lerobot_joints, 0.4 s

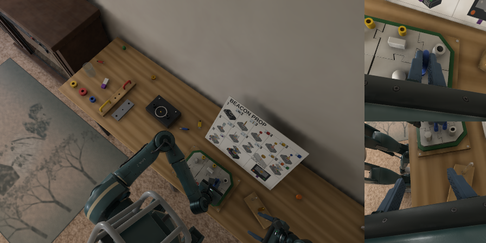R joints 17 65 1 110 -65 98 -62, 359 -289 165, -5 70 -71, 100 8 1, 76. L joints 89 -1 -109 112 -140 95 119, 415 -58 66, 73 2 -68, 2 -100 -1, 11. Torso joints 355. Base. Camera 150 -78 1324, 30 26 -92, 64 -77 -1
{"right_j1.pos": 16.8, "right_j2.pos": 64.9, "right_j3.pos": 0.9, "right_j4.pos": 110.1, "right_j5.pos": -64.6, "right_j6.pos": 97.5, "right_j7.pos": -62.4, "right_grip.pos": 69, "left_j1.pos": 89.5, "left_j2.pos": -0.7, "left_j3.pos": -109.3, "left_j4.pos": 111.6, "left_j5.pos": -139.6, "left_j6.pos": 95.2, "left_j7.pos": 119.2, "left_grip.pos": 10, "t1.pos": 354.7, "forward.pos": 0.0, "left.pos": 0.0, "turn_left.pos": 0.0}

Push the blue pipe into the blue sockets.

{"right_j1.pos": 17.1, "right_j2.pos": 64.9, "right_j3.pos": 0.8, "right_j4.pos": 110.1, "right_j5.pos": -64.4, "right_j6.pos": 97.7, "right_j7.pos": -62.2, "right_grip.pos": 69, "left_j1.pos": 89.6, "left_j2.pos": -0.3, "left_j3.pos": -108.6, "left_j4.pos": 111.5, "left_j5.pos": -138.1, "left_j6.pos": 94.7, "left_j7.pos": 118.4, "left_grip.pos": 24, "t1.pos": 353.7, "forward.pos": 0.0, "left.pos": 0.0, "turn_left.pos": 0.0}
